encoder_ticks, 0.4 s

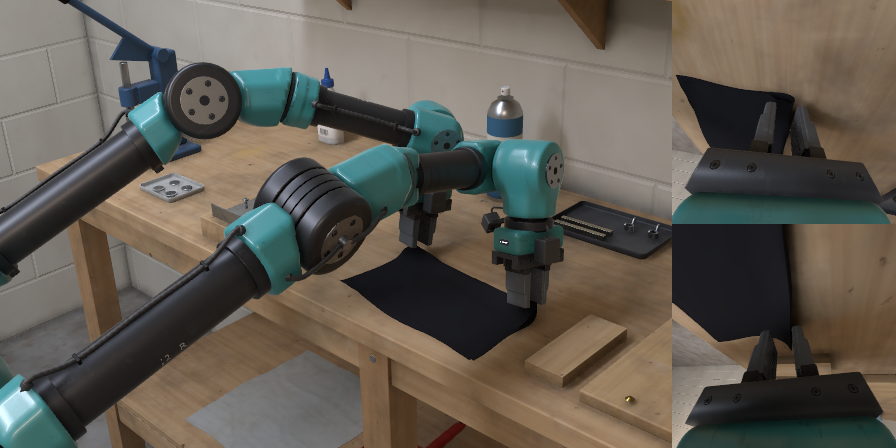R joints -17 70 41 -27 88 -73, 800 -99 938, -15 -20 -97, 98 11 -18, 23. L joints -11 59 57 -16 78 -66, 769 163 936, -17 -3 -98, 98 11 -17, 22. Camera 66 -1029 1609, 38 82 -42, 89 -45 -6
1858,2846,2518,1739,3052,1212,23,1928,2724,2698,1862,2931,1301,22

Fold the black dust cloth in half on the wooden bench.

1850,2767,2633,1776,2973,1339,34,1912,2717,2676,1854,2959,1201,32
